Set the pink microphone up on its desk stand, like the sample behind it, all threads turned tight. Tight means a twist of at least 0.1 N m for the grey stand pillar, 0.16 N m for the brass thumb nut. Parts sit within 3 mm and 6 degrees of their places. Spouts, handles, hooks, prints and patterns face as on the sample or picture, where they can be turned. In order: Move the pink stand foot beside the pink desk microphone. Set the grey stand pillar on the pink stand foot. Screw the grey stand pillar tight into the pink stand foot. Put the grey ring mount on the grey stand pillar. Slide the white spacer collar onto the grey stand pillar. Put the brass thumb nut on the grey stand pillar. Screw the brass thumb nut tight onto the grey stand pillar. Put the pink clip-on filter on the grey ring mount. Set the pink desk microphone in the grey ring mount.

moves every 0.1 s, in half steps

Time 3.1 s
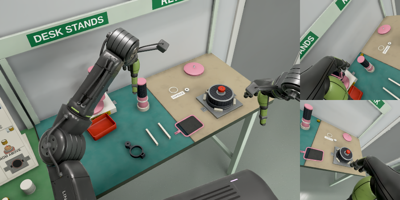C545 R574649383501600500490500599096t515488623i521606624m504606625r487607622l472604602e636638328 L478635407500600500511500401096t515512623i521394624m504394625r487393622l472396602e437631339

R499498497 L499498497
R486496488492504512500
R467496472481512529500
R450494457469520545500
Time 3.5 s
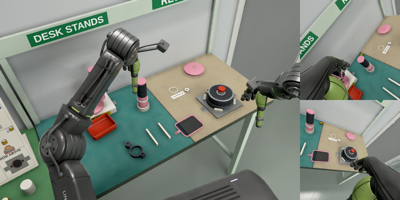C545 R569649379486599491495508600096t515488623i521606624m504606625r487607622l472604602e635638329 L478635408500600499511500401096t515512623i521394624m504394625r487393622l472396602e437631339

R435490442456526556500
R428482434447528561500
R427474432441528560500
R431462432436526555500e503504499
